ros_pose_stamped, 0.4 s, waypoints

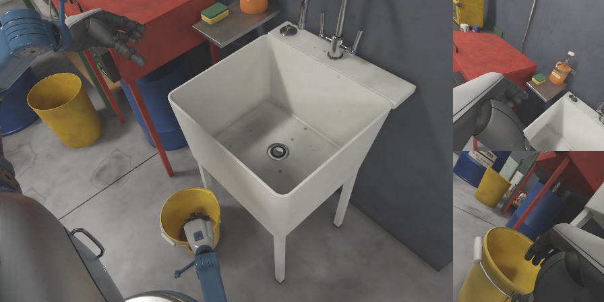R 446 260 296, 15 35 -92, 35 86 38, 74, tips 22 19 176, 30 114 178, 6 115 178, -18 115 173, -39 117 155. L 563 439 1105, 65 -42 -63, -48 -87 8, 136, tips 21 15 175, 30 -148 177, 6 -149 178, -18 -150 173, -40 -147 146. Camera 284 -354 1630, 32 52 -79, 76 -64 -10
right_pose: {position: {x: 0.4462, y: 0.2604, z: 0.2958}, orientation: {x: 0.189, y: 0.962, z: 0.192, w: 0.039}}
right_gripper: {position: 0.0740}
right_thumb: {thumb_x: 0.0216, thumb_y: 0.0192, thumb_z: 0.1764}
right_index: {index_x: 0.0297, index_y: 0.1143, index_z: 0.1780}
right_middle: {middle_x: 0.0059, middle_y: 0.1148, middle_z: 0.1779}
right_ring: {ring_x: -0.0175, ring_y: 0.1151, ring_z: 0.1727}
right_little: {little_x: -0.0392, little_y: 0.1168, little_z: 0.1549}
left_pose: {position: {x: 0.5626, y: 0.4390, z: 1.1054}, orientation: {x: 0.879, y: -0.209, z: 0.404, w: 0.143}}
left_gripper: {position: 0.1363}
left_thumb: {thumb_x: 0.0213, thumb_y: 0.0154, thumb_z: 0.1753}
left_index: {index_x: 0.0299, index_y: -0.1484, index_z: 0.1770}
left_middle: {middle_x: 0.0057, middle_y: -0.1490, middle_z: 0.1779}
left_ring: {ring_x: -0.0178, ring_y: -0.1499, ring_z: 0.1726}
left_little: {little_x: -0.0399, little_y: -0.1470, little_z: 0.1459}

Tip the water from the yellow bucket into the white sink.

right_pose: {position: {x: 0.4474, y: 0.2651, z: 0.2316}, orientation: {x: 0.190, y: 0.962, z: 0.193, w: 0.041}}
right_gripper: {position: 0.0615}
right_thumb: {thumb_x: 0.0217, thumb_y: 0.0249, thumb_z: 0.1764}
right_index: {index_x: 0.0297, index_y: 0.1064, index_z: 0.1781}
right_middle: {middle_x: 0.0059, middle_y: 0.1068, middle_z: 0.1779}
right_ring: {ring_x: -0.0175, ring_y: 0.1072, ring_z: 0.1727}
right_little: {little_x: -0.0393, little_y: 0.1089, little_z: 0.1549}
left_pose: {position: {x: 0.5628, y: 0.4389, z: 1.1054}, orientation: {x: 0.879, y: -0.210, z: 0.404, w: 0.143}}
